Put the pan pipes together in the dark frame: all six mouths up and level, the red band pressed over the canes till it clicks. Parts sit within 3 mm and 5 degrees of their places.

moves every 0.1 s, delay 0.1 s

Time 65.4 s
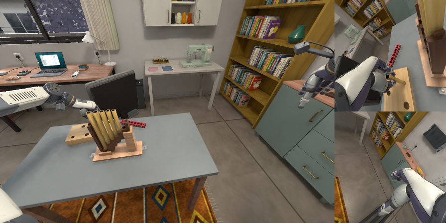C538 R623564347500600500569500572096t515488623i521606624m504606625r487607622l472604602e630556261 L396618381500600500420500441007t515465624i524444625m506441625r491459557l479460552e374548291

L519459494500486500500
L530460490500482500500
L539464488500480500500t501487496i498506498m500507497r500499500l500499500
L544468486500480500500t501485495i498507497m500508496
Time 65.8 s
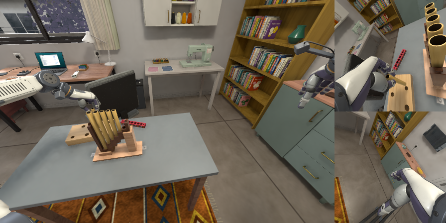C538 R623564347500600500569500572096t515488623i521606624m504606625r487607622l472604602e631556261 L405601378500600500433500426007t515465624i524444625m506441625r490458556l478459551e370544282

L546472485499480500500t501484495i498508497m500509496
L548474484499479500500e504478496
L548476483500479499500e510470501
L549476483500479499500e516460503
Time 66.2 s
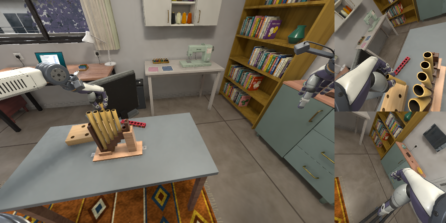C538 R623564347500600500569500572096t515488623i521606624m504606625r487607622l472604602e630556261 L421591373500600500452500412007t515465624i524444625m506442625r490457556l478458551e370539280

L546478485500480499500e523454506
L542481487499482499500e526456508
L534485489499486499500e523466507
L522490493
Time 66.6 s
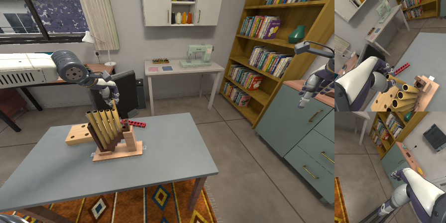C538 R623564347500600500569500572096t515488623i521606624m504606625r487607622l472604602e630556261 L439582367500600501477501403007t515465624i524444625m506442625r490457556l478458551e378522282

L512495496500497500500
L504498498
hold
hold
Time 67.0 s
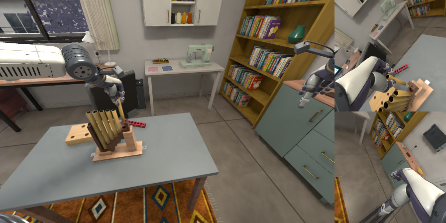C538 R623564347500600500569500572096t515488623i521606624m504606625r487607622l472604602e630556261 L446579365500600500484500401007t515465624i524444625m506442625r490457556l478458551e383516283

hold
L501501497
L502501492501500500500
L503502484
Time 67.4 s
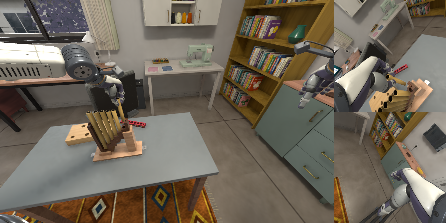C538 R623564347500600500569500572096t515488623i521606624m504606625r487607622l472604602e630556261 L446579364500600500484500401007t515465624i524444625m506442625r490457556l478458551e382516283

L504503479502500500500
L503503481
L503502487501500499500
L501501494
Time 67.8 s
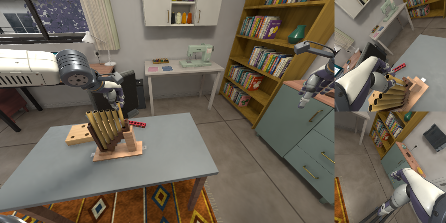C538 R623564347500600500569500572096t515488623i521606624m504606625r487607622l472604602e630556261 L447580357500600503484503401007t515465624i524444625m506442625r490457556l478458551e380517280

L501501498500500500500
hold
L500500500
hold
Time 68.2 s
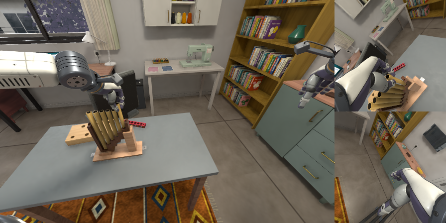C538 R623564347500600500569500572096t515488623i521606624m504606625r487607622l472604602e630556261 L448580356500600503484503401007t515465624i524444625m506442625r490457556l478458551e379517279

hold
L499501500
L499503500
L500505500
L500506500
L500506500
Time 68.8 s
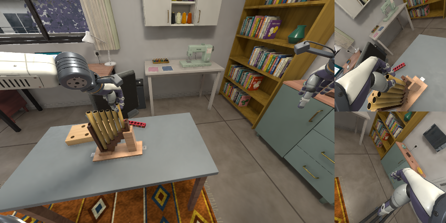C538 R623564347500600500569500572096t515488623i521606624m504606625r487607622l472604602e630556261 L447582356501600503484503401007t515465624i524444625m506442625r490457556l478458551e379518279

L500506500
L500506500
L500506500
L500506500
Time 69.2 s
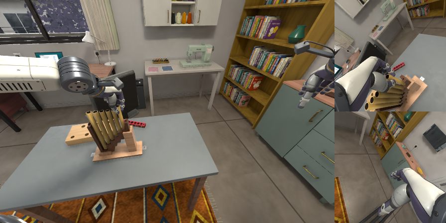C538 R623564347500600500569500572096t515488623i521606624m504606625r487607622l472604602e630556261 L447584356501600503484503401007t515465624i524444625m506442625r490457556l478458551e379519280

L500506500
L500506500t500484494
L500506500
L500506500
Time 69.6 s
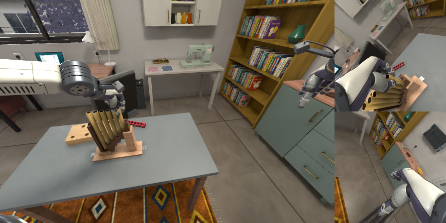C538 R623564347500600500569500572096t515488623i521606624m504606625r487607622l472604602e630556261 L447586356501600503484503401007t515465624i524444625m506442625r490457556l478458551e379519280

L500505500
hold
hold
hold
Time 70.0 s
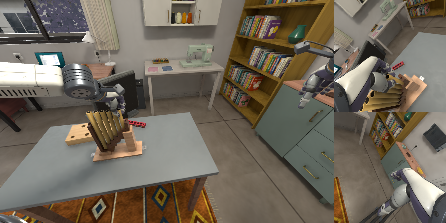C538 R623564347500600500569500572096t515488623i521606624m504606625r487607622l472604602e630556261 L447588356500600503484503401007t514465624i524444625m506441625r490457556l478458551e379520281

Lt500492497i499504498m500505498
Lt500499500i500501500m500501500
Lt500502500i500498500m500498500
Lt500504500i500496500m500496500
Lt500510500i500487500m500489500r500501502l500501501
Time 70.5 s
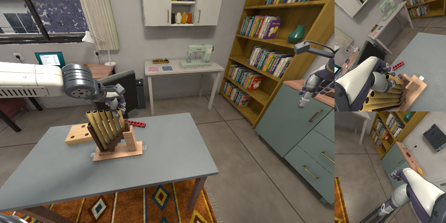C538 R623564347500600500569500572096t515488623i521606624m504606625r487607622l472604602e630556261 L447588356500600503484503401011t514467624i524443625m506440626r490457556l478458551e379520281

Lt501522500i500475500m500478500r500502504l501502505
Lt501530500i499472500m500474500r500501503l500501503
Lt500528500i499471500m500472500r500503504l501502503
Lr500501505l501502503
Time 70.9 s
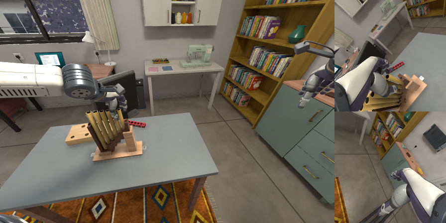C538 R623564347500600500569500572096t515488623i521606624m504606625r487607622l472604602e630556261 L447588356500600503484503401054t515488625i524419626m506419626r490459560l478460555e379520281

Li500491499m501491499
Lr500499503
Ll500500501
Lr500500501l500500501
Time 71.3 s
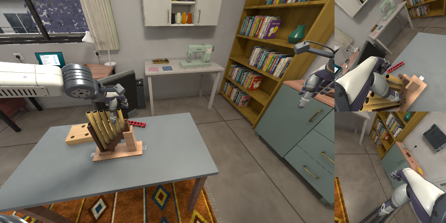C538 R623564347500600500569500572096t515488623i521606624m504606625r487607622l472604602e630556261 L447588356500600503484503401089t514505625i523401625m506401625r490460565l479462558e379520281

Lr500500501
L500496500l500499501
L500489500
L500478500
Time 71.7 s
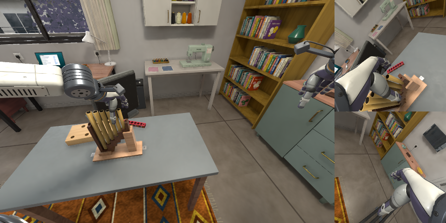C538 R623564347500600500569500572096t515488623i521606624m504606625r487607622l472604602e630556261 L447587356500600503484503401089t514505625i523401625m507401625r490460566l479461559e379519280

L500466500
L500463500
L501470499
L500482500
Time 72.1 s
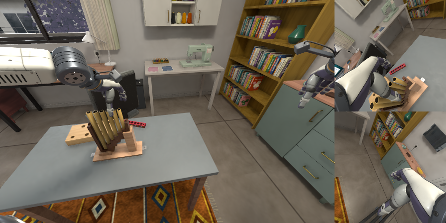C538 R623564347500600500569500572096t515488623i521606624m504606625r487607622l472604602e630556261 L447576356501600503484503401089t514505625i523401625m507401625r490460566l478461559e379517278

hold
hold
hold
hold
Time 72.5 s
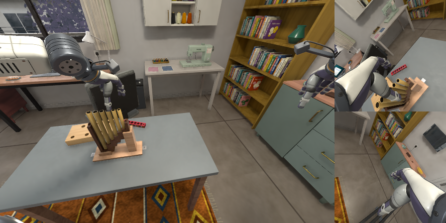C538 R623564347500600500569500572096t515488623i521606624m504606625r487607622l472604602e630556261 L447571356500600503484503401089t514505625i523401625m507401625r490460566l478461559e380515276

hold
B500499504
B501498512
B502497521
L500500500 B502496529
B502494537
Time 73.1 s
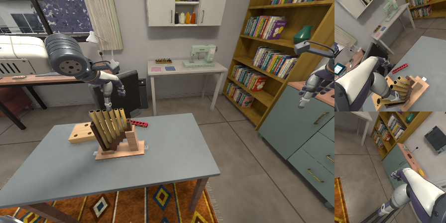C538 R623564347500600500569500572096t515488623i521606624m504606625r487607622l472604602e630556262 L447572356500600503484503401089t514505625i523401625m507401625r490460566l478461559e379515275

B502493545
B503491553
B503490559
B503488565
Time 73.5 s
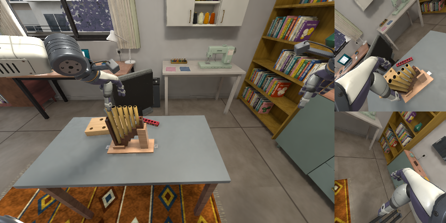C538 R623564347500600500569500572096t515488623i521606624m504606625r487607622l472604602e630556261 L447571356501600503484503401089t514505625i523401625m507401625r490460566l478461559e380515277

B503487570
B502486574
B501485578
B501485581
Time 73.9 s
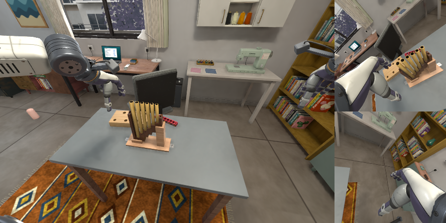C538 R623564347500600500569500572096t515488623i521606624m504606625r487607622l472604602e630556261 L447572356501600503484503401089t514505625i523401625m507401625r490460566l478461559e379515276

B500484584
B498484585
B498483585
B497484584
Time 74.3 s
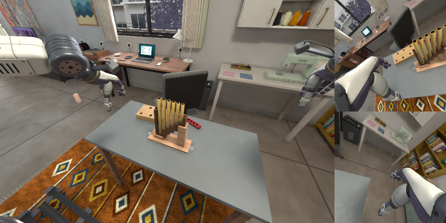C538 R623564347500600500569500572096t515488623i521606624m504606625r487607622l472604602e630556260 L447572356501600503484503401089t514505625i523401625m507401625r490460566l478461559e379515276

B495484583
L500500500 B495485580
B495486577
B494488573
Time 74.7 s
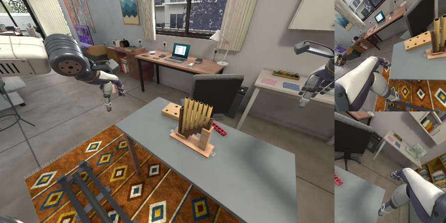C538 R623564347500600500569500572096t515488623i521606624m504606625r487607622l472604602e630556261 L447572356501600503484503401089t514505625i523401625m507401625r490460566l478461559e380515276

B494490567
B494491562
B494492556
B495493549
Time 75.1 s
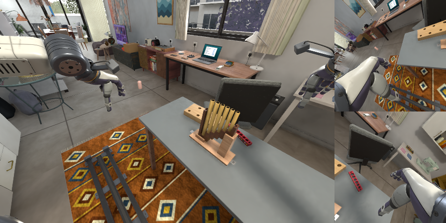C538 R623564347500600500569500572096t515488623i521606624m504606625r487607622l472604602e630556261 L447572356501600503484503401089t514505625i523401625m507401625r490460566l478461559e380515276

B496494541
B496496534
B497497525
B498498517
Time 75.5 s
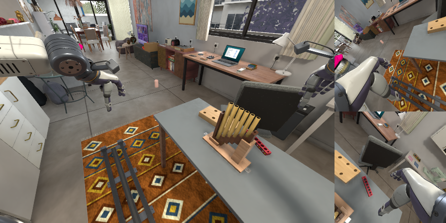C538 R623564347500600500569500572096t515488623i521606624m504606625r487607622l472604602e630556261 L447571356501600503484503401089t514505625i523401625m507401625r490460566l478461559e379515276

B499499508
hold
hold
hold
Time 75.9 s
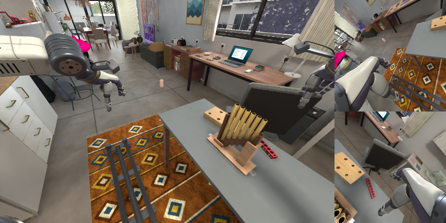C538 R623564347500600500569500572096t515488623i521606624m504606625r487607622l472604602e630556261 L447571356501600503484503401089t514505625i523401625m507401625r490460566l478461559e380515276

hold
R501505501500501500500t500502501i500498501m500498500r500498500l500498501
R504513503500503500500t500512501i500488501m500488500r500488500l500491505
R507526506501507500500t500511501m500488500r500488500l500492504
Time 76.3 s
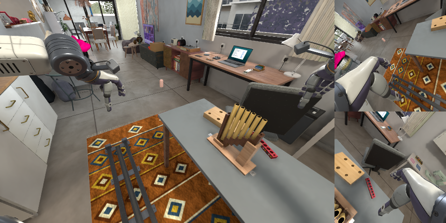C538 R623565347500600500569500572096t515488623i521605624m504606625r487606622l472604603e631557261 L447572356501600503484503401089t514505625i523401625m507401625r490460566l478461559e380515277

R510537509501510501500t500513500i500488500m500488500r500489500l501493503
R512547512501512501500t500512500i500489500m500488500r500488500l501489503
R513553513501513501500t500512500i500488500m500488500r500488500l500489502
R514555514502514500500t500507500i500496500m500494500r500490500l499496500
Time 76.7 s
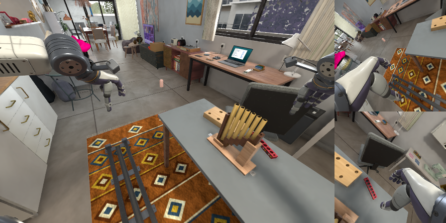C538 R627578351499600501578500563069t515505624i521588626m504590625r488590622l473590609e630562261 L447571356500600503484503401089t514505625i523401625m507401625r490460566l478461559e380515277

R514555513502514500500t500505500i500496500m500495500r500495500l499502499e496518505
R514555513502514501500t500504500m500499500l499501498
R514555513502514501500t501516498i500490499m500495499
R514555513501514501500t500505500i500497500m500498500
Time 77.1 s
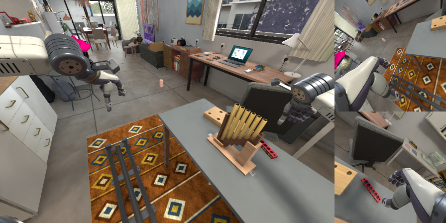C538 R633603357498600504589500545052t515514624i521580626m504582625r488581622l473582611e628572264 L447571356500600503484503401089t514505625i523401625m507401625r490460566l478461559e380515276

R513555513501515500500t500497500i500501500
R511556511502515500500e486520515
R508556508502513500500t500495500e487518512
R506552505501509500500
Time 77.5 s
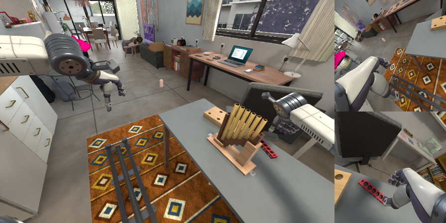C538 R638625362499600506597500526049t515515624i521579625m504580625r488581622l473582609e622580269 L447571356500600503484503401089t514505625i523401625m507401625r490460566l478461559e380515276

R503546503501505500500
R502535501
R501522500500501500500
R500509500
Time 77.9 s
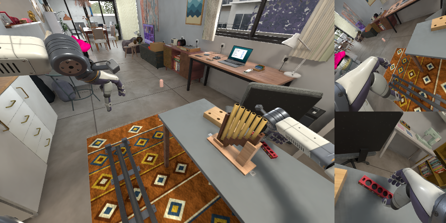C538 R639642363499600507598500520050t515514624i521579625m504580625r488581622l473582609e619586271 L447572356500600503484503401089t514505625i523401625m507401625r490460566l478461559e380515276

hold
hold
hold
R500503500t500505500i500495500m500495500r500495500l500495500
